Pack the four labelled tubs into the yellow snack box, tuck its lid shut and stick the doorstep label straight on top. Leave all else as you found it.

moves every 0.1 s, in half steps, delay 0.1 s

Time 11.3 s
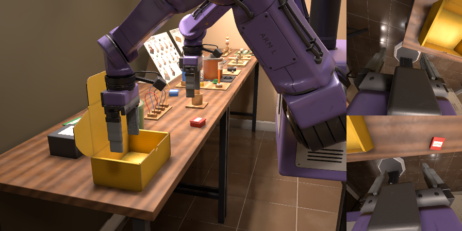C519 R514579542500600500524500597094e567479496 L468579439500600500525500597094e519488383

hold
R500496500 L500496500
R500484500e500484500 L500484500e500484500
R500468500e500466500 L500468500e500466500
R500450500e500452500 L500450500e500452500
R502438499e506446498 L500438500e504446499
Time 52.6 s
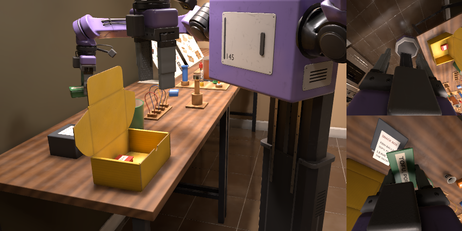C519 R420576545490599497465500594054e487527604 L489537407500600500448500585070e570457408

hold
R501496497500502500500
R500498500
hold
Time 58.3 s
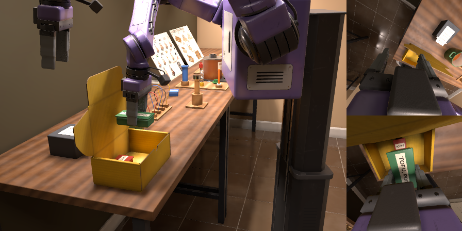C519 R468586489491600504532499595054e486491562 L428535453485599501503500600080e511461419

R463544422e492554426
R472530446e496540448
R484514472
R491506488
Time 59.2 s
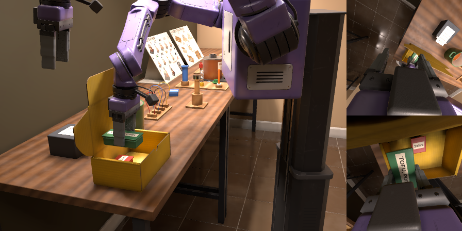C519 R461594475491600504533500594054e484502547 L428535453485599501504500600080e511461419

R503558501e496532489
R503576501e494546485
R503592501e494558481
R502594499e497560482
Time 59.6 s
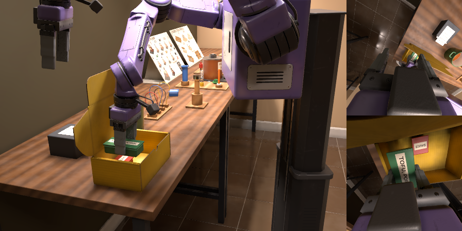C519 R462605476491600504533500594054e483509544 L428535453485599501504500600080e511461419

R500582500e500552483
R500564500e501540487
R500544500e502528493
R501530502e500524494
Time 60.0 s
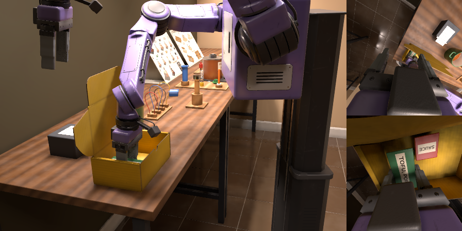C519 R462617475491600504533500594054e483516541 L428535453485599501504500600080e511461419

R500518500
hold
hold
R502500499
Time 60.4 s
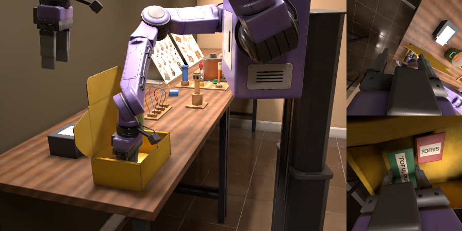C519 R461621476491600504533500594054e483519541 L428535453485599501504500600080e510460419

hold
R502500499500500500508
hold
hold
hold
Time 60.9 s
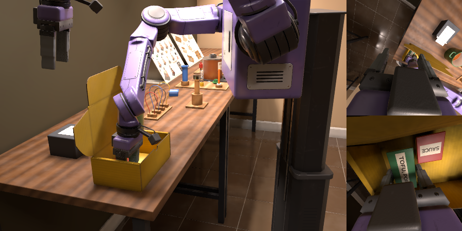C519 R462622475491600504533499594062e483519541 L428535453485599501504500600080e510460419

hold
R500490500
R500476500
R500450500
R500424500e499448520
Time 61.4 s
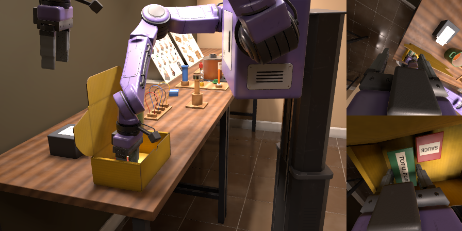C519 R462618475491600504533500594062e483516541 L428535453485599501504500600080e510460419

R499398503e501434523
R503386507e504426531
R511396532500502500500e504424548
R521412563500506500500e506424571
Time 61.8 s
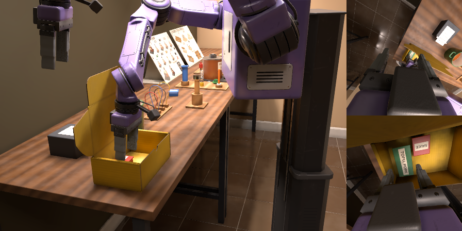C519 R462602476490599503533500594062e483508545 L428535453485599501504500600080e510461419

R531432595500508500500e509428593
R537446614500508500503e516432606 L501500502
R539456626502508499500e523440613
R539464631502510499500e531448617
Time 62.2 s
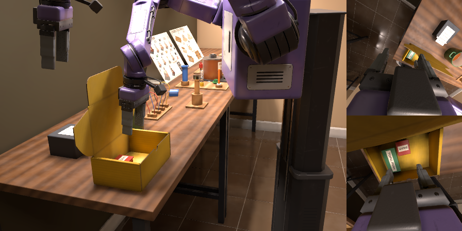C519 R467590492490599503537501593065e484495559 L428535453485599501504500600080e510461419

R538468633502510499500e541456619
R536470634501510497500e549464625
R534472635501508497500e561472626
R530472636501508497500e571482629
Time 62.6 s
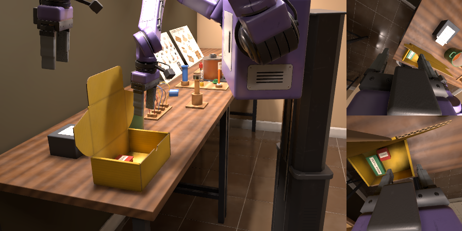C519 R474584517490599504542501591065e494485586 L428535452485599501504500600080e511461419

R525474639502508499500e583492628
R519474639502510499503e594508628
R510476640502510499500e605522624
R503478639502510499500e612540619
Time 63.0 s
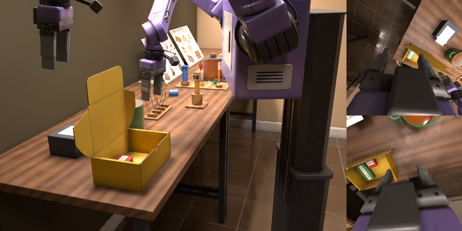C519 R478579541490599504547501588068e510486608 L428535453485599501504500600080e510461419

R491482639502508499500e612556604
R482486638504508499500e609568590
R470492637503508497500e598576573
R463498635503510497500e585580557
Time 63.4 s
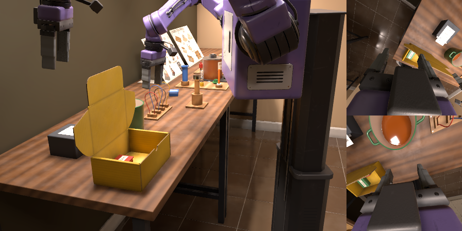C519 R476576562490599504551501586068e526493622 L428535453485599501504500600080e510461419

R456504634502510499500
R452512635502510499500
R450518634502508499500
R449524632504508499503
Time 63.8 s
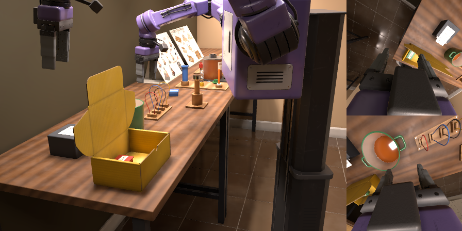C519 R468577587491600504556501583068e541510631 L428535453485599501504500600080e511461419

R448532630504508499500
R448538630504510499500
R448542630503510501500
R450544628503510501500
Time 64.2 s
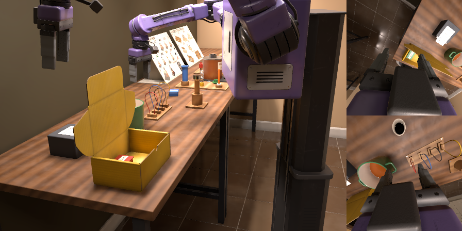C519 R460581606492600505559500581071e542512632 L428535453485599501504500600080e511461419

R451548627503508501500
R451550627503508501500e452484487
R450552628503508501500e444490483
R451552625503510501500
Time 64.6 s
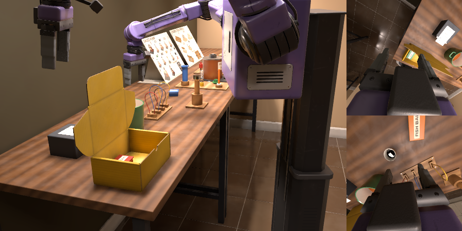C519 R452589628492600506563500577071e537509630 L428535453485599501504500600080e511461419

R452552622503510501500
R455548615503508501500
R463538592503506501500
R474528564
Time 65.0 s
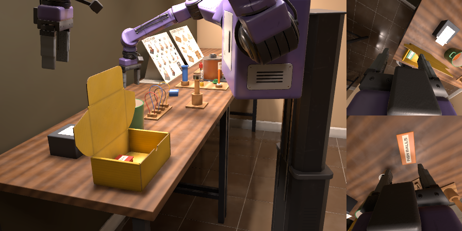C519 R443599650493600506568500574071e521510625 L428535453485599501504500600080e511460419

R486516536
hold
hold
hold
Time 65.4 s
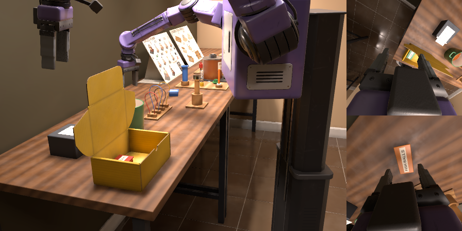C519 R441601654493599507568500573071e517512623 L428535453485599501504500600080e511460419

hold
R501516502
R500534504
R500560504
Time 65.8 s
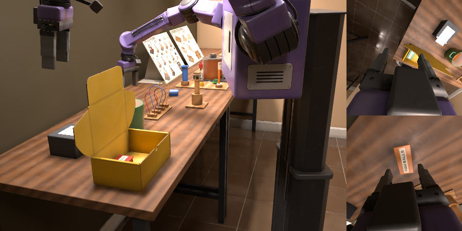C519 R441602654493599507568500573071e517512623 L428535453485599501504500600080e510461419

R499578503
R498586501
R498580501500498500497
R500560500
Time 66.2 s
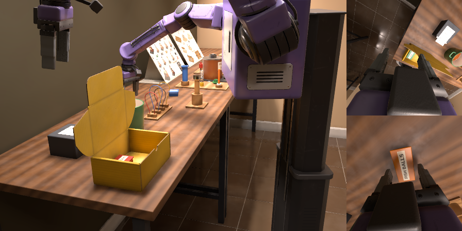C519 R441615655493599507568500573071e512518621 L428535453485599501504500600080e511460419

R502538499500500500497
R500518500
R500508500501500502497
R501502502
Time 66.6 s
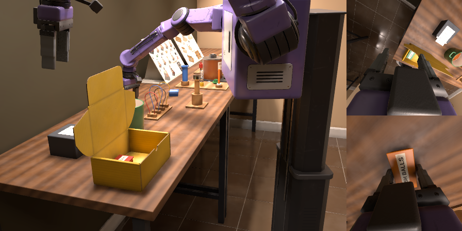C519 R441622655493600507568500573062e509524618 L428535453485599501504500600080e510460419

R501500502500500500497
hold
R500500500500500500497
hold
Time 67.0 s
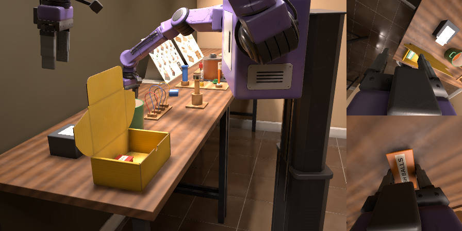C519 R441622655493599507568500573056e509524618 L428535453485599501504500600080e510461419

R502500499500500500497
hold
R500498500500500500497
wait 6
R500486500
R501470497e514486514
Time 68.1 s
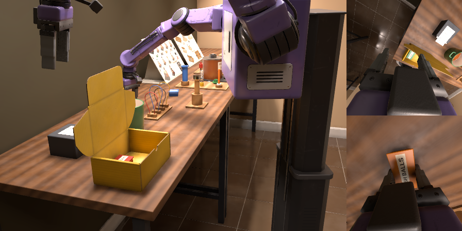C519 R441622655493599507568500573056e509524618 L428535453485599501504500600080e510461419

R502444493
R504422483500498500500
R512408459500496500500
R521404429500494500500
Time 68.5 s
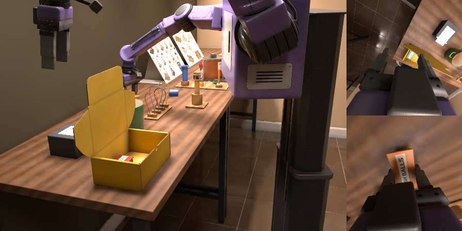C519 R441612653492599507567500574056e515516622 L428535453486599501504500600080e510460419

R527408405500492500500
R531414395500490500500
R534420390499490498500e570476524
R535424387497490499500
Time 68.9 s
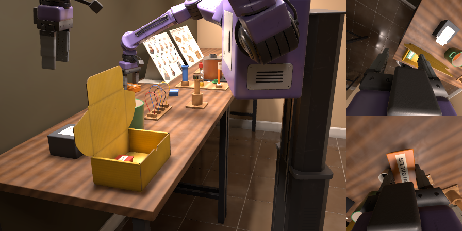C519 R445598640492599507564500577056e525508626 L428535453486599501504500600080e510460419

R534428385497492499500
R536430385499492498500
R537432382499492498500
R539434381499490498500e520488503
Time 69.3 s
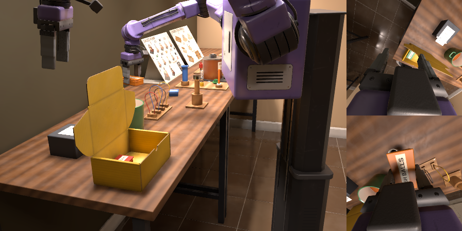C519 R451584618491599506560500580056e536506630 L428535453486599501504500600080e511461419

R541438381499490498500e513486501
R543442380499492498500
R545448379499492498500
R546452378499492498500
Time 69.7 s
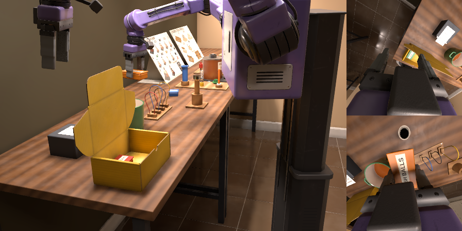C519 R457575600491599506556500583056e537504630 L428535453485599501504500600080e510460419

R549458375499490498500e482452481
R551462374497490499500
R555470373497492499500
R556474375497492499500
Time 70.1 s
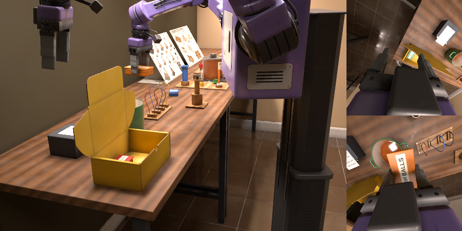C519 R465567579491599506551500586056e535496626 L428535453486599501504500600080e510460419

R558482374499492498500e457434450
R559490373499490498500e451436442
R559502371499490498500e440438431
R554510371499490498500e433440417
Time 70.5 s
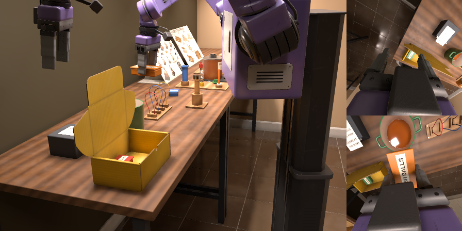C519 R474563558491599506547499588056e528484618 L428535453485599501504500600080e510461419

R543526371497492499500e420450402
R531540372497492499500e411464389
R513558376497490499500e403484381
R496572381497490499500e402506378
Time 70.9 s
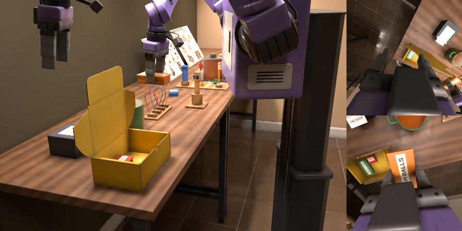C519 R481567536490599506543499591056e515474602 L428535453485599501504500600080e510460419

R480584390497490499500e405528381
R468588397497492499500e412546386
R462588403497492499500e422558395
R459584413497492499500
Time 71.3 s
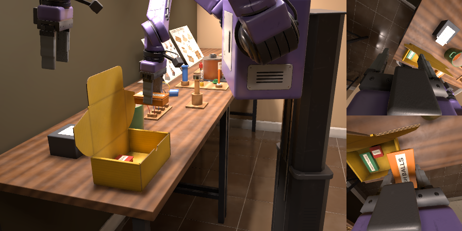C519 R477582515491599505537499593056e494480577 L428535453485599501504500600080e511460419

R466570432
R477550453498494501500
R488528475
hold
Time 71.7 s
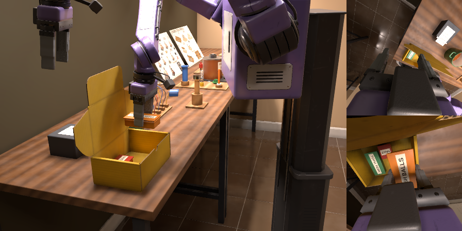C519 R471593504491599505533499594056e488487566 L428535452485599501504500600080e510460419

hold
hold
hold
hold
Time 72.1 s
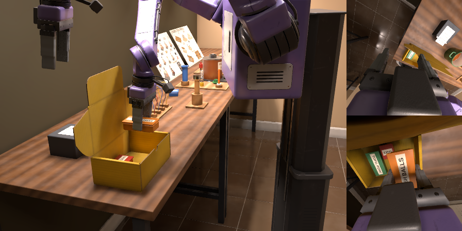C519 R471594504490599504533499594056e488487566 L428535453485599501504500600080e510460419

hold
hold
R502500499
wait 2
R500514500
R503532501e491520493
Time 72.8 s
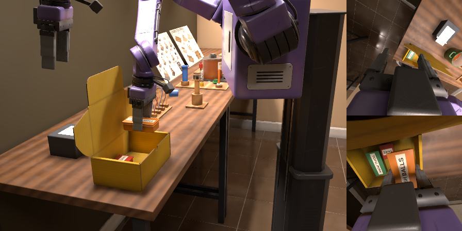C519 R471594503490599504533499594056e488487566 L428535453485599501504500600080e510460419

R503558501e483536485
R503578501e479548478
R500592500e478556472
R500594500e480558471
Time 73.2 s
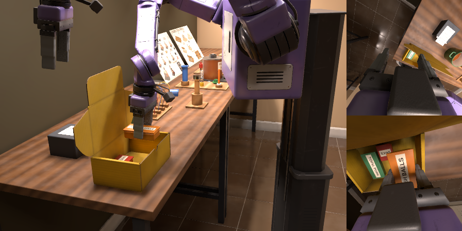C519 R471605503491599504533499594056e484495562 L428535453485599501504500600080e511460419

R500582500e484554476
R501564502
R502544499498500501500
R503530501
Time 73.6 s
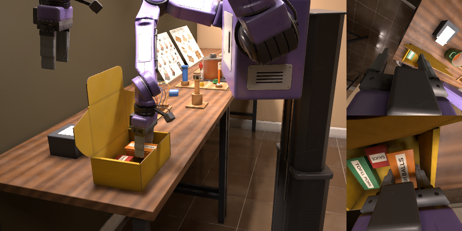C519 R471617503491599504533499594056e482502559 L428535453485599501504500600080e511461419

R500516500
hold
hold
Re498508505
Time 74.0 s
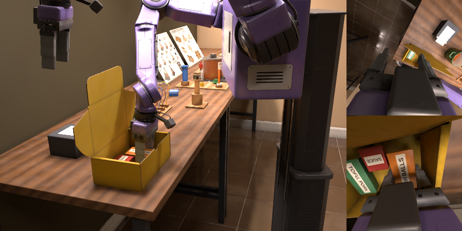C519 R471621503490599504533500594056e482505558 L428535453485599501504500600080e511461419

R500502500e494530528
Re492556555
Re493580569
Re497594574
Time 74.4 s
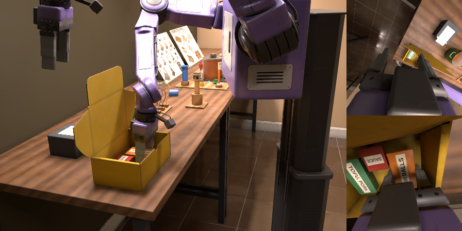C519 R472621503490599504533500594056e481512565 L428535453485599501504500600080e511461419

Re506602571
Re514604563
Re521604554
Re523588541
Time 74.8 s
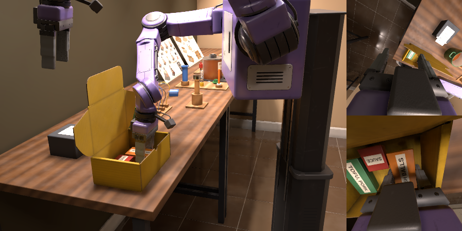C519 R471621503491600503533500594056e482525574 L428534453485599501504500600080e511461419

hold
hold
hold
hold
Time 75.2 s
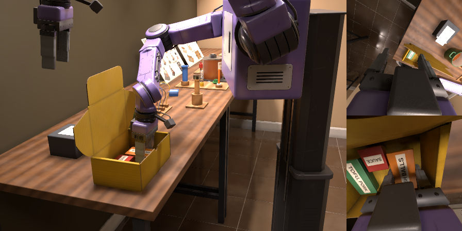C519 R471621503491599503533500594056e484536579 L428535453485599501504500600080e511461419

R500502500500500500507
hold
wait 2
R500496500
R500486500
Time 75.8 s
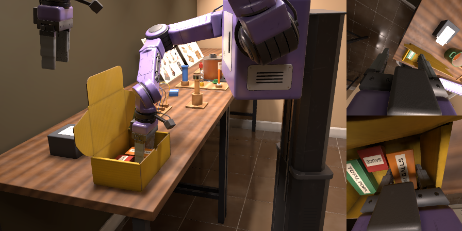C519 R471622504491600503533500594063e485536579 L428535453485599501504500600080e511461419

R500470500e500490504
R500444500e497472510
R500420500e496456510
R500396500e494438513
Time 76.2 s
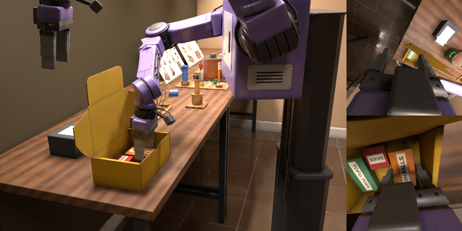C519 R471617504491599503533500594063e484534580 L428535453485599501504500600080e511461419

R504386509e499430524
R508392536502498499500e510434548
R513406566e527444573 Le502498499
R517422597501496497500e544452601
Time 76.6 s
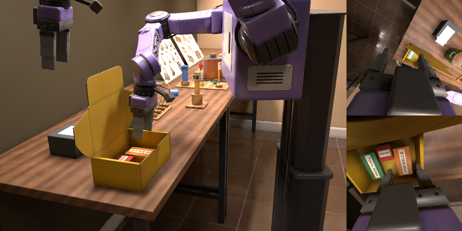C519 R472599505490599503533500595063e484523585 L428535452485599501504500600080e511461419

R520434615501496497500e562464613 Le498502494
R520442626500494496500e578472622
R519448628501494497500e593482620
R517452631501494497500e608486614
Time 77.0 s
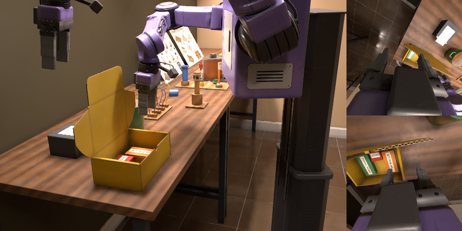C519 R475586523491600503530500595063e494516603 L428535453486599501504500600080e510461418

R516458633501496497500e619496604
R513462635501496497500e630500595
R509464636501496497500e635506580
R507466637501494497500e638514566
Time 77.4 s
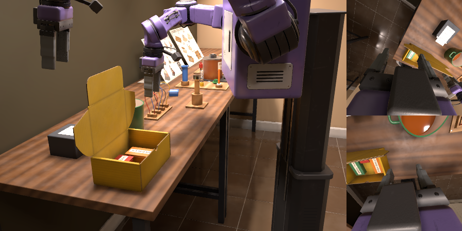C519 R478578546492600502527500596063e514515622 L428535453485599501504500600080e510461418

R503468637500494496500
R499474638502494495500
R497478639503496497503
R496482641501496497500
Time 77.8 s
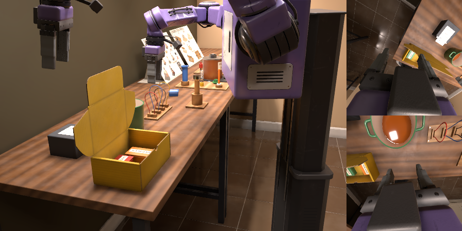C519 R479572569493600501523500597063e538517631 L428535453485599501504500600080e510461418

R496484641501494497500
R497488643501494497500
R499492644501494497500
R505496642501496497500
